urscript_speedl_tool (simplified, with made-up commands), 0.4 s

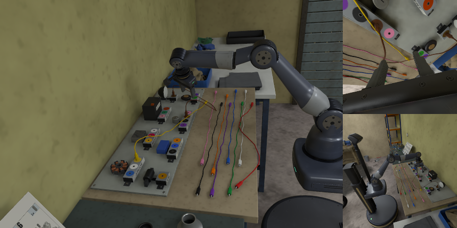R 23 541 1242, 13 90 43, -68 -23 69, 56. Base. Camera 684, -5 46 88, 99 11 0

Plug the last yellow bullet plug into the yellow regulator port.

speedl(in_tool([-0.125, 0.013, 0.082, -0.06, -0.48, -0.53]), a=5)
rq_move(126)
set_base([0.000, 0.000, 0.000])
